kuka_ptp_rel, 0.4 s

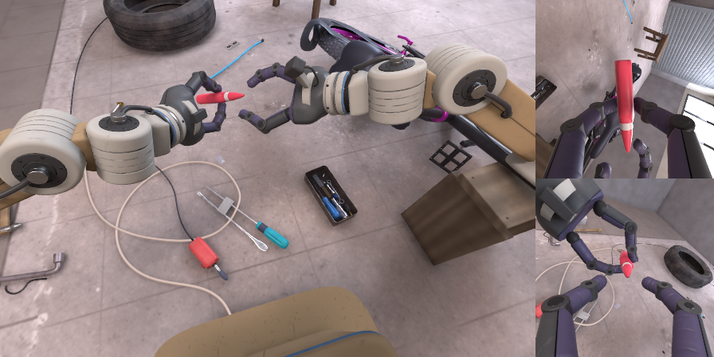R joints 69 42 -43 121 -44 -27 143, 558 -86 530, 60 70 -40, 80 -47 37, 44, tips 0 -31 146, 0 29 147. L joints 96 21 -84 104 -22 -48 -68, 603 -31 504, 72 -54 -43, 54 4 84, 14, tips 0 16 146, 0 -14 146. Torso joints 12. Camera 211 -19 850, 48 -14 -87, -27 -96 0

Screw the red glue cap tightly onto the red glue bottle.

R: PTP_REL {A1 1.74, A2 4.55, A3 -2.45, A4 4.59, A5 0.93, A6 -0.45, A7 -37.27}
R: GRIP(43.9)
L: PTP_REL {A1 -4.31, A2 -2.19, A3 14.21, A4 -4.23, A5 -17.73, A6 5.94, A7 28.38}
L: GRIP(0.0)
